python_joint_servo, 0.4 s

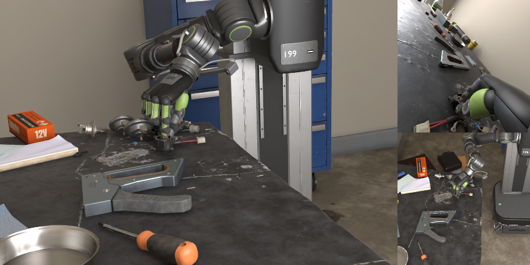R joints 138 119 50 130 -151 -87 66, 398 -438 33, 12 -18 -98, 56 -80 21, 0, tips 16 41 113, 19 61 112, 6 50 69, -12 46 62, -26 44 57. Torso joints 573. Camera 1653 -757 429, -91 28 -30, 31 95 -5
arm.servo_j([2.404, 2.082, 0.867, 2.262, -2.629, -1.521, 1.144])
arm.gripper.move(0.000)
arm.move_thumb(0.016, 0.041, 0.113)
arm.move_index(0.019, 0.061, 0.112)
arm.move_middle(0.006, 0.050, 0.069)
arm.move_ring(-0.012, 0.046, 0.062)
arm.move_little(-0.026, 0.044, 0.057)
torso.move(0.573)

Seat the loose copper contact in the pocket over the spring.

arm.servo_j([2.401, 2.086, 0.865, 2.259, -2.631, -1.516, 1.142])
arm.move_thumb(0.017, 0.051, 0.111)
arm.move_index(0.021, 0.052, 0.110)
arm.move_middle(0.006, 0.050, 0.064)
arm.move_ring(-0.012, 0.046, 0.059)
arm.move_little(-0.025, 0.044, 0.054)
